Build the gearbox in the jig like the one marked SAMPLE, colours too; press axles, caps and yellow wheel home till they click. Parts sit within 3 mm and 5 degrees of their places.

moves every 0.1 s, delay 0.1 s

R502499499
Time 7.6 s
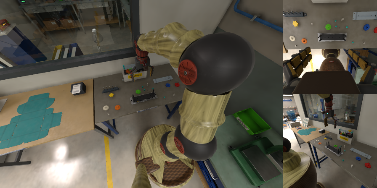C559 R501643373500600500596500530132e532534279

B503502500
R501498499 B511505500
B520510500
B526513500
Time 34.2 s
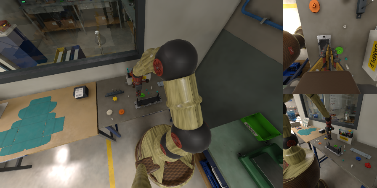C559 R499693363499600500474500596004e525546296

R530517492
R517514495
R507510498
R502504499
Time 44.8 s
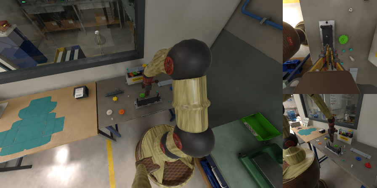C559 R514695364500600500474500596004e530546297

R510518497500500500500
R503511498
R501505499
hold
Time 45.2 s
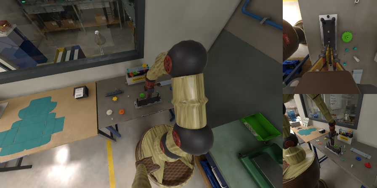C559 R517701363500600500474500596004e530548300

hold
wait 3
R500499499
hold
hold
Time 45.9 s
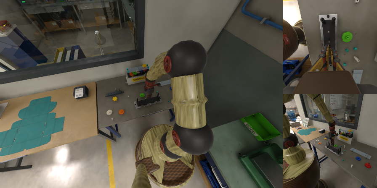C559 R517701363500600500474500596004e530548300

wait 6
R501501499
R501505498
R501508499
R500509500
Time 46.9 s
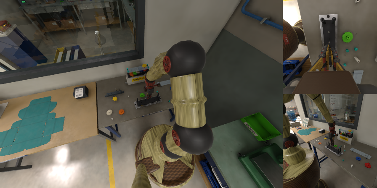C559 R517703363500600500474500596004e530549302

R500508500
R501507499
R501506498
R501506499
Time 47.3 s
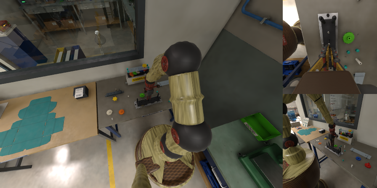C559 R516707363500600500474500597004e529551305

R501505499
R501505499
R501505499
R501505499
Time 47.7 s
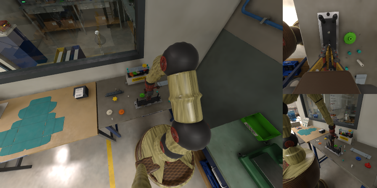C559 R517710363500600500474500597004e529553306

R501506499
hold
R501506499
hold
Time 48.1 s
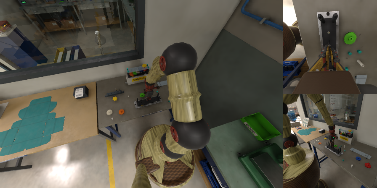C559 R516710364500600500474500597004e529553308

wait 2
R501503499
R501501499500500500514
R501500499
hold
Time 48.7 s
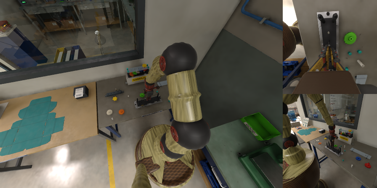C559 R516710364500600500474500597004e529553307

hold
hold
hold
hold
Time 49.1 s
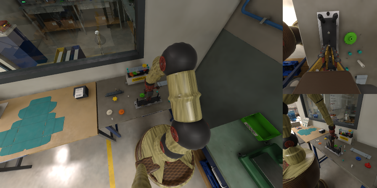C559 R516711363500600500474500597016e529553307

hold
R501497499
R501489499
R501479499
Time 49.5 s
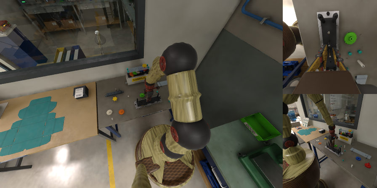C559 R517710363500600500474500597020e529552306

R501467499
R500460498
R494459501
R486463504
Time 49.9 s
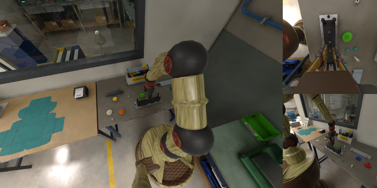C559 R516696363500600501474499597020e531545295

R473469509
R462473513
R456478514
R453482514
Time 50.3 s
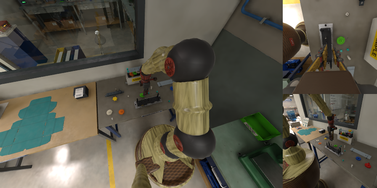C559 R500682369500600501474500597020e526543294

R453486513
R453489514
R452493515
R452496515
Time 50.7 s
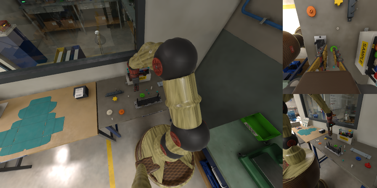C559 R482678374501600500474500597020e518546299

R452498515
R452501515
R452505515
R453508514
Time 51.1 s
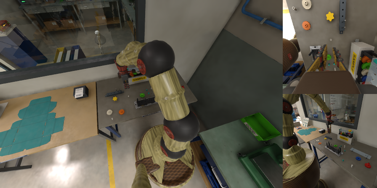C559 R461678381501600500474500596020e507553307

R454514514
R457519514
R462528512
R468534510
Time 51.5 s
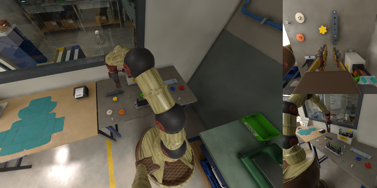C559 R441686388501600499474501597020e494564316

R478540507
R489542504
R497538501
R501530499
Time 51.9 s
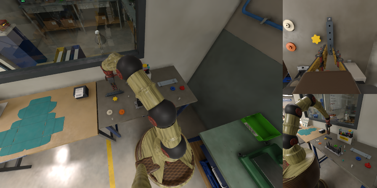C559 R432705390501600499474501597020e487576322

R502520499
R502512499
R502505500
hold
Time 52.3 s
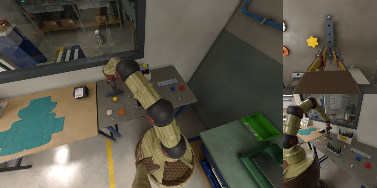C559 R432712390500600500474500596020e486579323

hold
R501498499
R501498499500500500480
hold
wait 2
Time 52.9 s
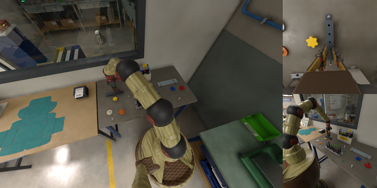C559 R432712390500600500474500596020e486579323

hold
hold
hold
hold
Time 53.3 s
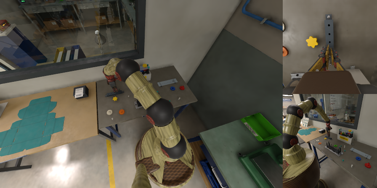C559 R432712390500600500474500596005e486579323

hold
hold
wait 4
R502497499
hold
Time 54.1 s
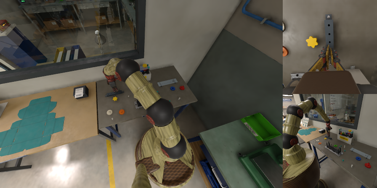C559 R432712390500600500474500596004e486579323

hold
hold
R501489498
R502478498
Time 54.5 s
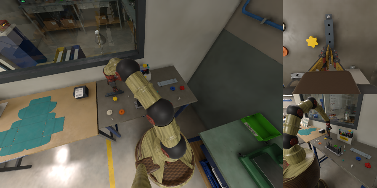C559 R433711390500600500474500596004e487578323

R503464498
R505455498
R514452496
R524456493
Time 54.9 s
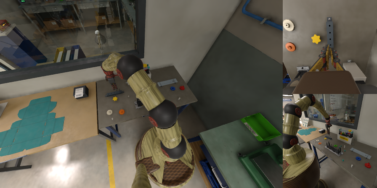C559 R436691389500600500474499596004e492568318

R535465491
R544473489
R549482488
R550488487
